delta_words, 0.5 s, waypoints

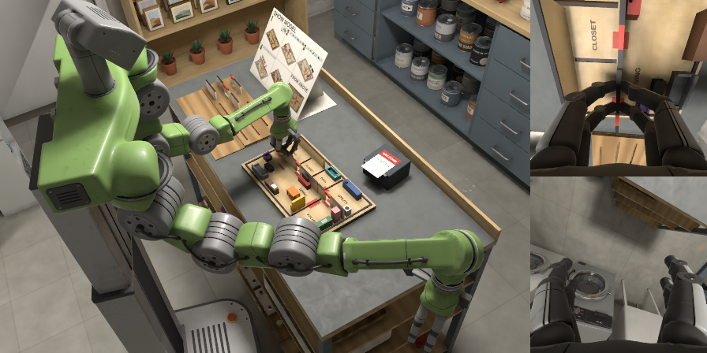R 271 1055 532, 0 100 0, 61 0 79, 126, tips 18 -74 147, 18 74 147, -18 74 147, -18 -74 147. L -49 1279 1318, 1 100 0, -85 1 -53, 1, tips 18 8 146, 18 -9 146, -18 -9 146, -18 7 146. Base. Camera 1353, -7 73 68, 100 10 0

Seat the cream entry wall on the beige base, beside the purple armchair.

R right 0 L left 1 down 6 close 1t500488494i500519491m500519491r500482492 B500500500
